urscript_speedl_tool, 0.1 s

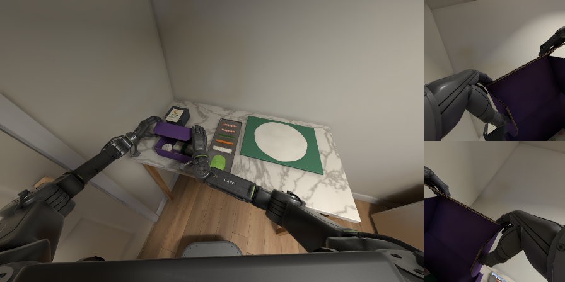R -82 500 445, -21 51 83, 2 -85 53, 63, tips 12 2 105, 18 79 105, 3 78 105, -10 78 102, -23 79 90. L -258 500 498, 64 52 57, -27 84 -46, 64, tips 11 -1 104, 17 -78 105, 4 -77 105, -10 -71 102, -23 -73 92. Base. Head -2 50. Camera 657, 0 77 64, 100 0 0

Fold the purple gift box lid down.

speedl(in_tool([0.015, -0.050, -0.013, -0.27, 0.03, -0.09]), a=5) # right
rq_move(58) # right
set_thumb([0.009, -0.013, -0.003]) # right
set_index([0.000, 0.000, 0.000]) # right
set_middle([0.000, 0.000, 0.000]) # right
set_ring([0.000, 0.000, 0.000]) # right
set_little([0.000, 0.000, 0.000]) # right
speedl(in_tool([0.016, 0.046, -0.016, 0.26, 0.03, 0.09]), a=5) # left
rq_move(57) # left
set_thumb([0.000, 0.000, 0.000]) # left
set_index([0.000, 0.000, 0.000]) # left
set_middle([0.000, 0.000, 0.000]) # left
set_ring([0.000, 0.000, 0.000]) # left
set_little([0.000, 0.000, 0.000]) # left
set_base([0.000, 0.000, 0.00])
set_head([0.00, 0.00])
